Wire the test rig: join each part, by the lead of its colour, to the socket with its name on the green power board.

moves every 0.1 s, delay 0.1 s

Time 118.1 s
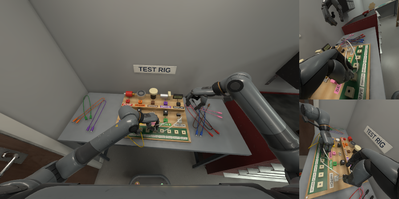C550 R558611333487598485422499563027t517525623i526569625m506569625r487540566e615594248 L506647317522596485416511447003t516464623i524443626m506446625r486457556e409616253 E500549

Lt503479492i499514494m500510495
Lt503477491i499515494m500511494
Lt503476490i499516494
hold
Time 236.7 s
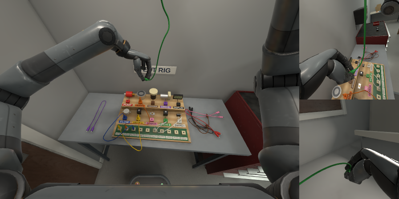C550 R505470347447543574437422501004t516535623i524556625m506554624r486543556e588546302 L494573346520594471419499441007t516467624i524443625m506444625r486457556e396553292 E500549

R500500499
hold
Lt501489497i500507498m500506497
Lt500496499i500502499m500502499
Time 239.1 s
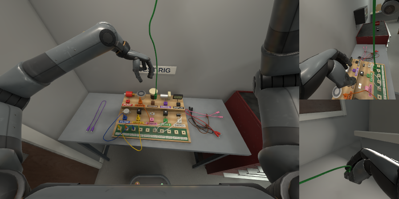C550 R505470347447542574438422500004t516535623i524556624m506554624r486543556e588547302 L493574348520594472419500441037t517480624i526427625m506426625r487460567e396553293 E500549

L491512513
L493510511
L494508509
hold
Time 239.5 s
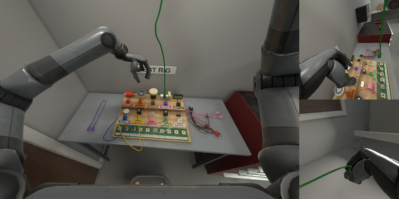C550 R505470347447542574438422500004t516535623i524556624m506554624r486543556e588547302 L490579353520594472419500441037t517480624i526427625m506426625r487460567e397555292 E500549

L499502501
hold
hold
hold
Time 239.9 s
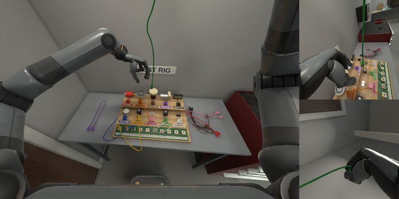C550 R505470347447542574438422500004t516535623i524556624m506554624r486543556e588547302 L489580354520594472419500441037t517480624i526427625m506426625r487460567e397556293 E500549

hold
hold
hold
L508502492
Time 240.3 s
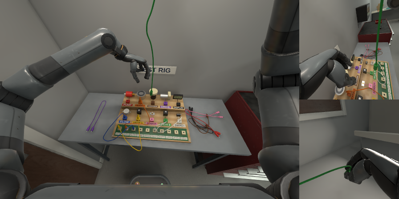C550 R505470347447542574438422500004t516535623i524556624m506554624r486543556e588547302 L489580353520594472419500441037t517480624i526427625m506426625r487460567e397556293 E500549

L516504485
L519506483
L517505484e501499501
L511503490
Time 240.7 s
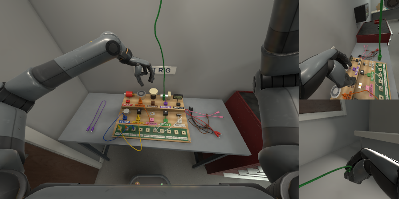C550 R505470347447542574438422500004t516535623i524556624m506554624r486543556e588547302 L495582348520594472419500441037t517480624i526427625m506426625r487460567e397556293 E500549

hold
hold
hold
hold
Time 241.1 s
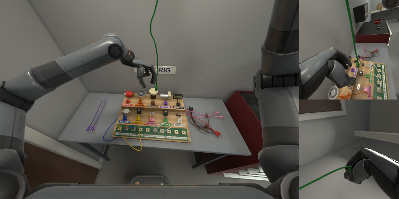C550 R505470347447542574438422500004t516535623i524556624m506554624r486543556e588547302 L497582346520594472419500441037t517480624i526427625m506426625r487460567e397556293 E500549

hold
hold
hold
hold
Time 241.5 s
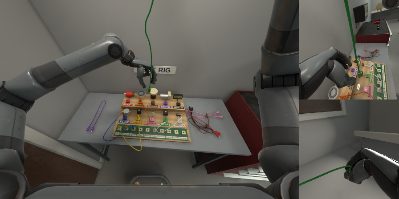C550 R505470347447542574438422500004t516535623i524556624m506554624r486543556e588547302 L497582346520594472419500441037t517480624i526427625m506426625r487460567e397556293 E500549

hold
hold
hold
hold
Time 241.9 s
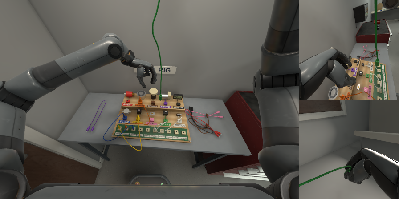C550 R505470347447542574438422500004t516535623i524556624m506554624r486543556e588547302 L497582346520594472419500441037t517480624i526427625m506426625r487460567e397556293 E500549

L494500507
L489500514
L492500511
hold
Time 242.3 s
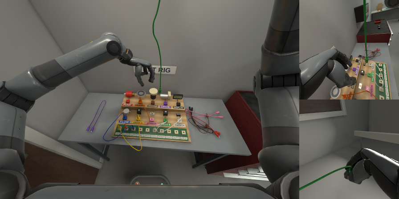C550 R505470347447542574438422500004t516535623i524556624m506554624r486543556e588547302 L494582350520594472420500441037t517480624i526427625m506426625r487460567e397556293 E500549

hold
hold
hold
hold
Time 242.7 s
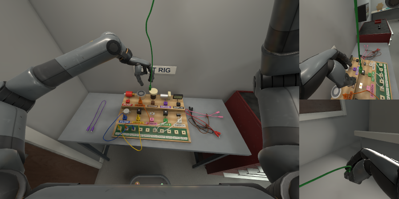C550 R505470347447542574438422500004t516535623i524556624m506554624r486543556e588547302 L494582350520594472419500441037t517480624i526427625m506426625r487460567e397556293 E500549

hold
hold
hold
hold
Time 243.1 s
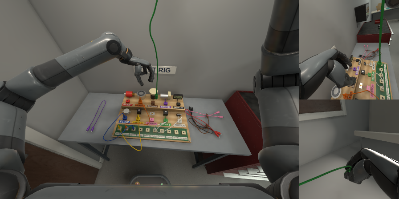C550 R505470347447542574438422500004t516535623i524556624m506554624r486543556e588547302 L494582350520594472419500441037t517480624i526427625m506426625r487460567e397556293 E500549

hold
hold
hold
hold
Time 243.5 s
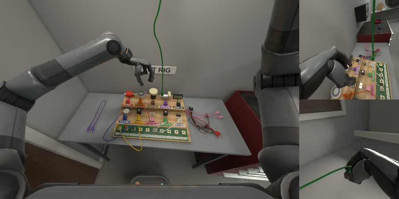C550 R505470347447542574438422500004t516535623i524556624m506554624r486543556e588547302 L494582350520594472419500441037t517480624i526427625m506426625r487460567e397556293 E500549

hold
hold
hold
hold
